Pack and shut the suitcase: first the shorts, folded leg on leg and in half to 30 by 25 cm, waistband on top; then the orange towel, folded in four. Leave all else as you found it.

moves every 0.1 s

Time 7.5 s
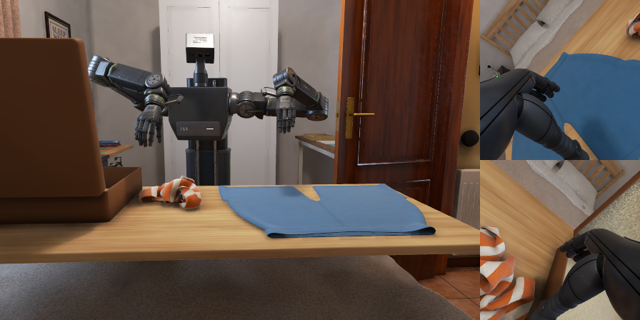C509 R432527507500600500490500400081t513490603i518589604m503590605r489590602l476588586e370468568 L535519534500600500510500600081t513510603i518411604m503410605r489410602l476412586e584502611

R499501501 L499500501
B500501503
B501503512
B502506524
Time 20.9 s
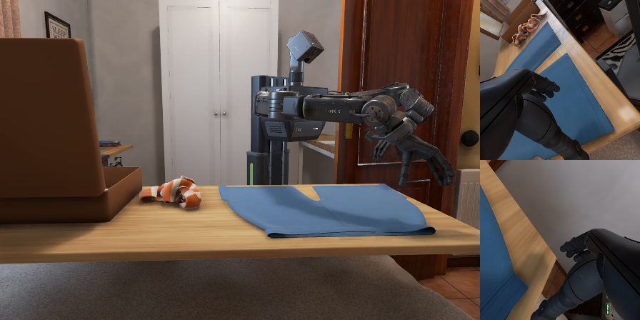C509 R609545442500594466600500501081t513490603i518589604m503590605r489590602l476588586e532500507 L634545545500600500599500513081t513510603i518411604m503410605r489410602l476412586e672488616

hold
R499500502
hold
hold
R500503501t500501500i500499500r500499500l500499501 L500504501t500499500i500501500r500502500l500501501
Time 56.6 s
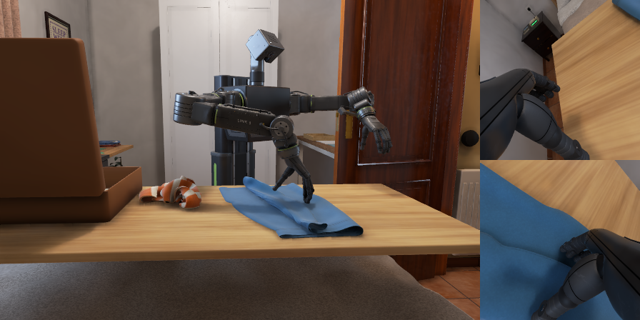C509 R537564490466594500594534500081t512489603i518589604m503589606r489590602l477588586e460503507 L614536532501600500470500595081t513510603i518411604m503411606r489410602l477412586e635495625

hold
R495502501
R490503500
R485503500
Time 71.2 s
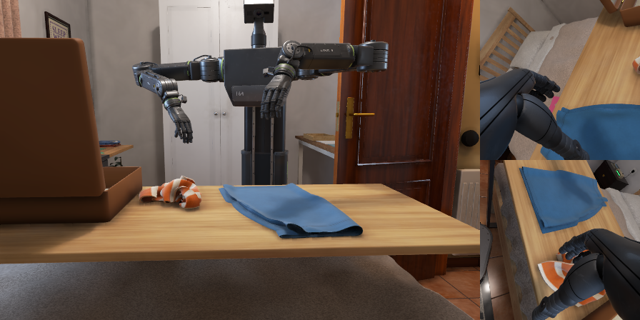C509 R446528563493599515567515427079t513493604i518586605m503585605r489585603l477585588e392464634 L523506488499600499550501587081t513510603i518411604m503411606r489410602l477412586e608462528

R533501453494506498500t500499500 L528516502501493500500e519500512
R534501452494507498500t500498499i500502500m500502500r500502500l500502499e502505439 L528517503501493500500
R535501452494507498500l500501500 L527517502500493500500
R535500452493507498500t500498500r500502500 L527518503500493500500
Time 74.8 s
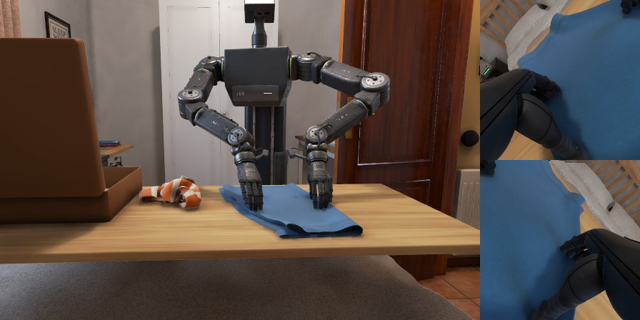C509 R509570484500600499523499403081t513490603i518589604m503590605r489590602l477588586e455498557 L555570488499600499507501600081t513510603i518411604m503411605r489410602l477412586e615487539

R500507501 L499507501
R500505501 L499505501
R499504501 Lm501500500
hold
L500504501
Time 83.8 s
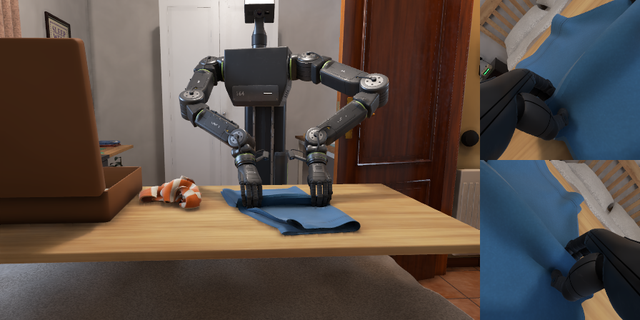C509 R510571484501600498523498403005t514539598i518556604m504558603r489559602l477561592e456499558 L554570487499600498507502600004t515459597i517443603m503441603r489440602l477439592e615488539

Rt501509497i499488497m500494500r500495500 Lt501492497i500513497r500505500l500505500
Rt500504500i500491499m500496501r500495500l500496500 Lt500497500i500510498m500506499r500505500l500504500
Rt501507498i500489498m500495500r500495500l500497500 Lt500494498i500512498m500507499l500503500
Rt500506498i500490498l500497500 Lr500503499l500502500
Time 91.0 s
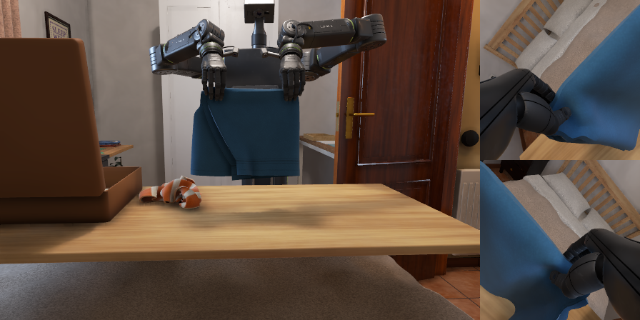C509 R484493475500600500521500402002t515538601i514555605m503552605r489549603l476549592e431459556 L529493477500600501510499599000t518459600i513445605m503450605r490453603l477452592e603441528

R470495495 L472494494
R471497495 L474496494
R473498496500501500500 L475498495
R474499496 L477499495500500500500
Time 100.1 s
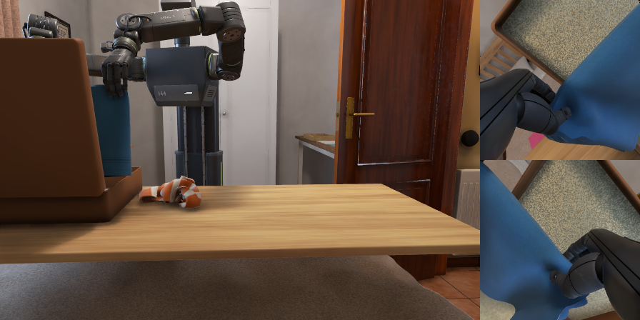C509 R371491466500600500521500402002t515538601i514555605m503552605r489549603l476549592e340461558 L416491468500600500511500599000t518459600i513445605m503450605r490453603l477452592e491437518

R471501499 L472501498
R471501499500501500500 L472501499
R471500499 L473501499499501500500
R472501499 L473501499
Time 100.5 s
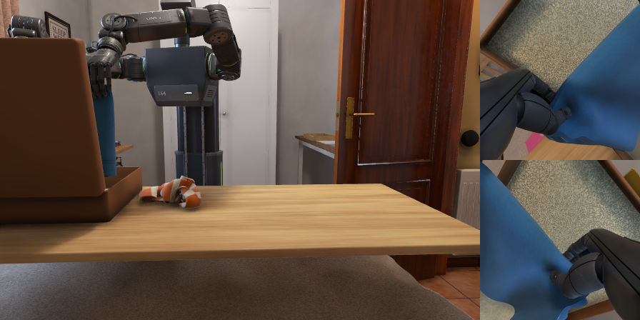C509 R362491465501600500520500402002t515538601i514555605m503552605r489549603l476549592e338461560 L407491467500600500511499599000t518459600i513445605m503450605r490453603l477452592e481438518

R472502500499501501500 L474502499498501500500
R472507500496501500500 L473507500496500501500
R471513500493501499500 L473514500493500501500
R476520500491500499500 L477521500491499502500
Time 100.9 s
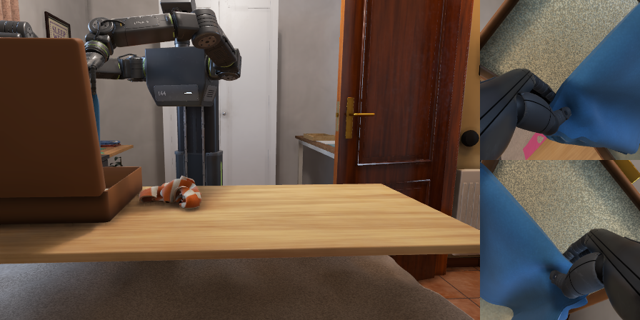C509 R351494464501600496520495402002t515538601i514555605m503552605r489549603l476549592e336463562 L396494466500600496512504599000t518459600i513445605m503450605r490453603l477452592e472441519

R482525499491500499500e491513509 L484526498490500502500
R491529495492500499500 L492529495491500501500
R498530492493501499500 L499531492493500501500
R501531491494501499500 L502532491494499501500
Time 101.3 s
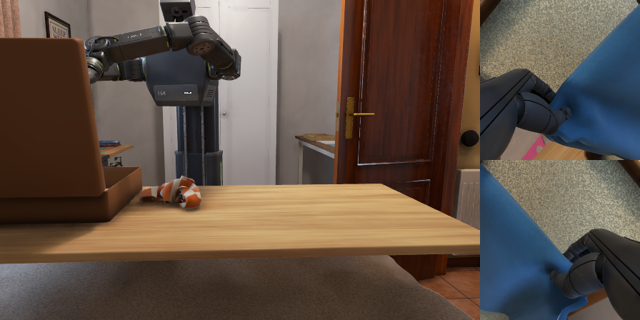C509 R348503462503599487520486403002t515539601i514555605m503552605r489549603l476549592e334469565 L393503464499599487512513598000t518458600i513445605m503450605r490453603l477452592e467446519

R501532493495500499500 L503532492495499501500
R501531499 L502531499
R500530506498500500500 L502529506
R501524514 L502524514498500500500
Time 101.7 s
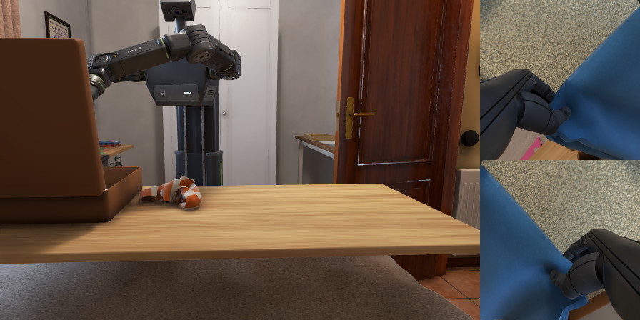C509 R348514461504599483520483403002t515539601i514555605m503552605r489549603l476549592e334474565 L393514463498599484512517598000t518458600i513445605m503450605r490453603l477452592e466453519

R501517519 L502517519
R500511524 L501512523e500499500
R500508526 L501509526e500494501
R500507526 L501507526e500494501
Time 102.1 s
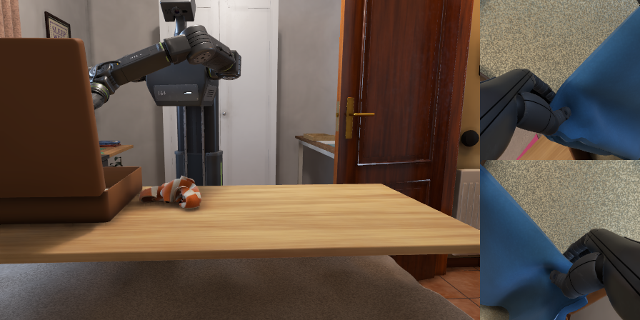C509 R347518469503598483520482404002t515539601i514555605m503552605r489549603l476549592e329477572 L393518471498598482512518598000t518458600i513445605m503450605r490453603l477452592e466453518

R500507525e486499517 L501507525
R500507522 L501507522
R501506520 L502507519
R501506518 L502506517
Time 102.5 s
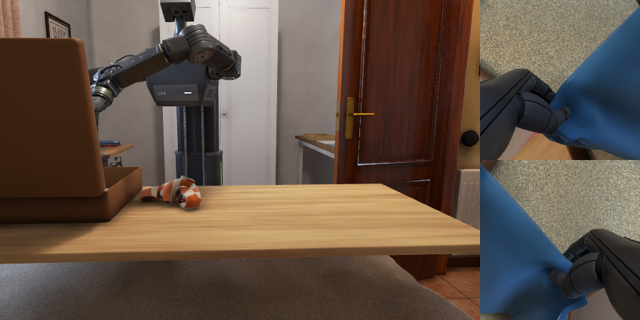C509 R347520476503598483520482404002t515539601i514555605m503552605r489549603l476549592e325477578 L392520478498598482512518598000t518458600i513445605m503450605r490453603l477452592e466453518

R500505516 L502505515
L501503511
R501502506
hold
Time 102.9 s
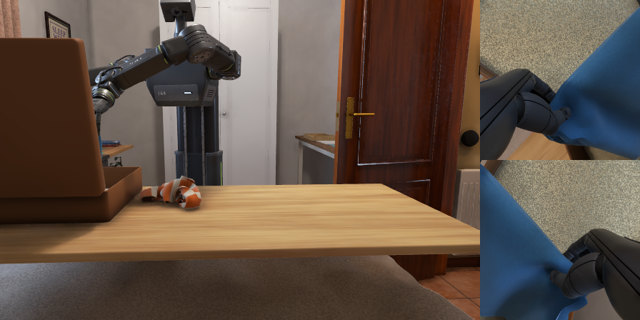C509 R347521479503598483520483404002t515539601i514555605m503552605r489549603l476549592e323478581 L392521481498598482512518598000t518458600i513445605m503450605r490453603l477452592e466453518

hold
L503501501
hold
hold
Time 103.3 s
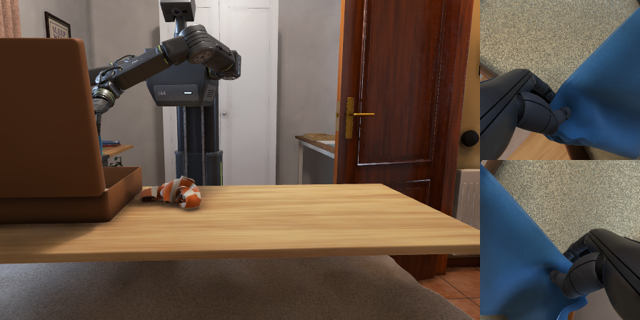C509 R347521479504599483520483404002t515539601i514555605m503552605r489549603l476549592e323478581 L392521481498598482512518598000t518458600i513445605m503450605r490453603l477452592e466453518

hold
hold
hold
hold
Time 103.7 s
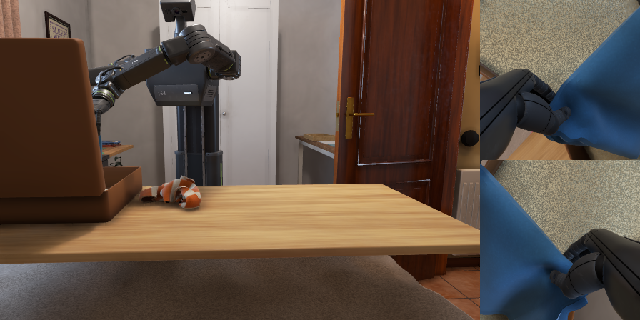C509 R347521479504599483520483404002t515539601i514555605m503552605r489549603l476549592e323478581 L392521481498598482512518598000t518458600i513445605m503450605r490453603l477452592e466453518

hold
hold
hold
hold
R500503511499501500500 L501504511
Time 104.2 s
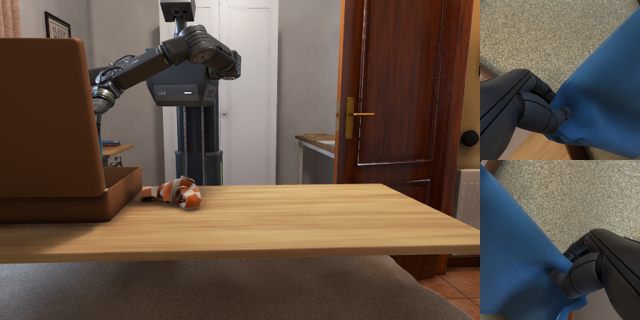C509 R347521479504599483520483404002t515539601i514555605m503552605r489549603l476549592e323478581 L392521481498598482512518598000t518458600i513445605m503450605r490453603l477452592e466453518

R500507521498501500500 L501508520499501501500
R499510529 L500511529498502501500
R500511531498500500500 L500511531
R500511531498500499500 L501511532498502500500e494499502
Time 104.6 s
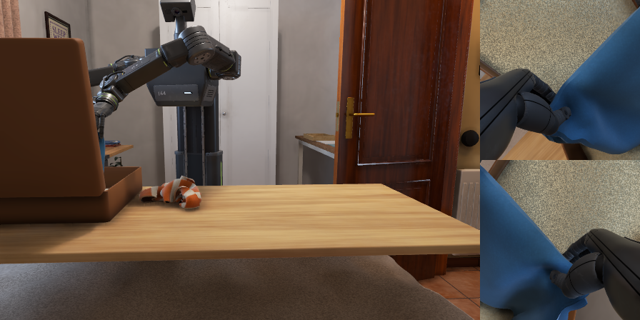C509 R346524486503598481519481404002t515539601i514555605m503552605r489549603l476549592e319479589 L392524488497598481513519597000t518458600i513445605m503450605r490453603l477452592e466454518

R500511529 L501511529
R500507521 L501508521498501500500
hold
hold
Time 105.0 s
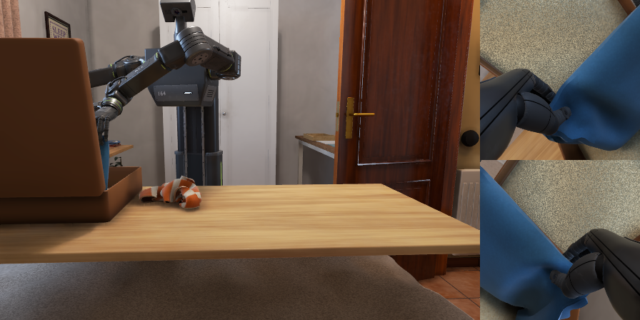C509 R346526494504598480519479404002t515539601i514555605m503552605r489549603l476549592e317479596 L392526496497598479515521597000t518458600i513445605m503450605r490453603l477452592e464455519

R502501501500500500500
hold
hold
hold
hold
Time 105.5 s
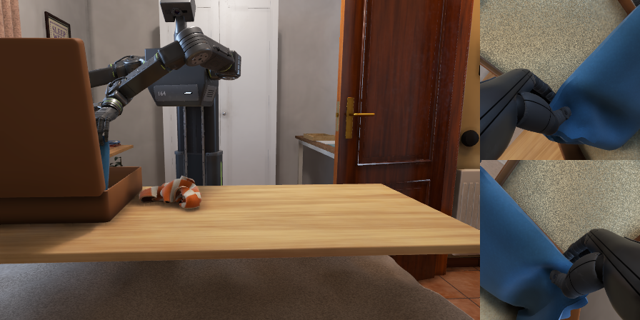C509 R346527494504598480519479404002t515539601i514555605m503552605r489549603l476549592e317479596 L392526496497598479515521597000t518458600i513445605m503450605r490453603l477452592e464455519

R501504513502500501500 L501505513503501500500
R500508524505500502500 L501509524507502499500
R499512534507500502500 L500512534509502499500e495498502
R499512537507500502500 L500513537510502498500e493495503
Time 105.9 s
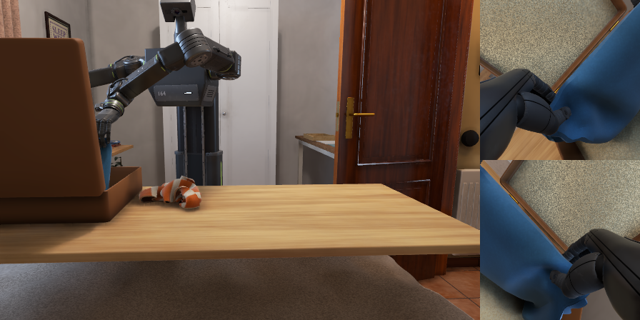C509 R346528498503598483520483404002t515539601i514555605m503552605r489549603l476549592e315478600 L392528500497599483517517597000t518458600i513445605m503450605r490453603l477452592e463455519

R499513538508500501500 L499513538510503498500
R500513536508500501500 L500513535509503498500
R501509525506501501500 L501509525507502499500
hold
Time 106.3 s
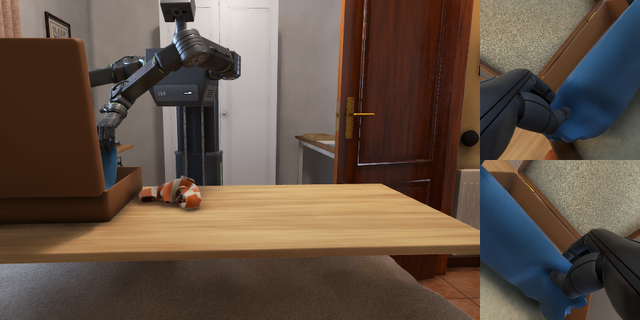C509 R345533512502600492520492402002t515539601i514555605m503552605r489549603l476549592e314477606 L391533513499600495520505598000t518458600i513445605m503450605r490453603l477452592e461456520

hold
hold
R501501501
L501501502
hold
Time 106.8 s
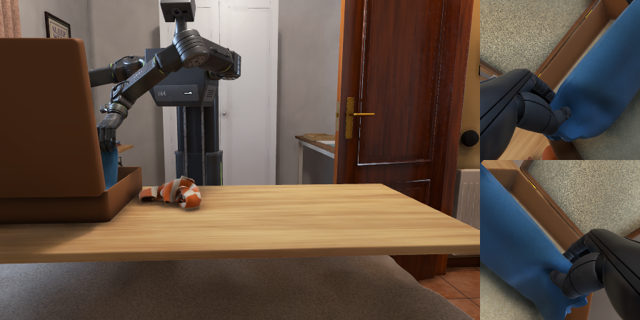C509 R346533513501600493519493402002t515539601i514555605m503552605r489549603l476549592e313477607 L391533514499600496520504598000t518458600i513445605m503450605r490453603l477452592e461456520

hold
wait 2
R501503504499500500500 L502504504
R501507508 L501509508e499508500
R501513512498500500500 L501514512500501500500e500517499
